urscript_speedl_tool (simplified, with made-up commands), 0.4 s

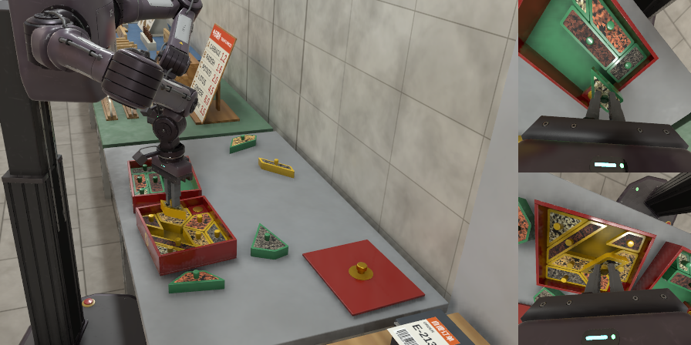R -198 680 1192, 0 100 -1, -70 1 71, 13. L -270 681 1539, 0 100 0, -83 0 56, 14. Base. Camera 795, 2 44 90, 100 -4 0

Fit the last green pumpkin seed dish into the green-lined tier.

right: speedl(in_tool([0.013, -0.017, 0.008, 0.00, 0.00, 0.02]), a=5)
right: rq_move(255)
left: speedl(in_tool([0.012, -0.009, -0.002, 0.00, 0.00, 0.00]), a=5)
left: rq_move(255)
set_base([0.000, -0.001, -0.001])
